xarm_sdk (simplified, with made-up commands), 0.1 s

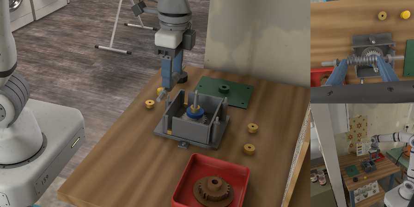R 454 133 1020, -1 0 -100, 6 100 0, 59. Base. Camera 641 -534 1412, -27 78 -56, 95 33 0
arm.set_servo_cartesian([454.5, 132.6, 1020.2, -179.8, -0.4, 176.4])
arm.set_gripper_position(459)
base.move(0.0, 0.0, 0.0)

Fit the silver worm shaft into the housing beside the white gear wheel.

arm.set_servo_cartesian([465.3, 162.8, 991.0, -180.2, -0.4, 176.3])
arm.set_gripper_position(382)
base.move(0.1, 0.0, 0.0)
